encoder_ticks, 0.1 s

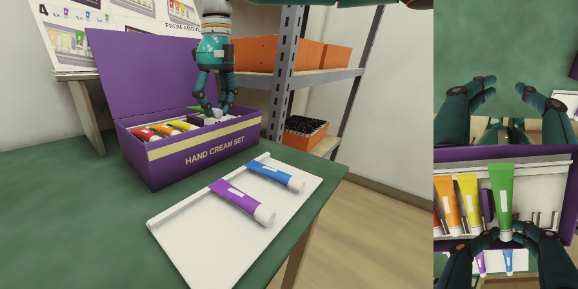R joints 84 49 -61 74 84 -95 115, 566 -210 113, 1 1 -100, 28 -96 0, 17, tips 0 -17 145, 12 17 147, -12 17 146. L joints 86 64 -63 112 -85 94 -4, 419 183 145, -1 0 -100, 32 -95 0, 31, tips 0 25 145, 12 -24 146, -12 -24 146. Torso joints 478. Base. Head -25 25. Camera 191 -39 215, 82 -38 -42, -42 -91 0
3005,2610,1359,2891,3009,971,3354,17,0,-17,145,12,17,147,-12,17,146,3021,2775,1332,3327,1085,3116,2002,31,0,25,145,12,-24,146,-12,-24,146,478,0,0,2048,1763,2334

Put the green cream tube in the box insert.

2995,2615,1342,2904,3007,998,3368,3,0,0,137,12,3,141,-12,3,141,3022,2776,1333,3328,1086,3116,2003,32,0,25,145,12,-24,146,-12,-24,146,478,0,0,2048,1764,2334
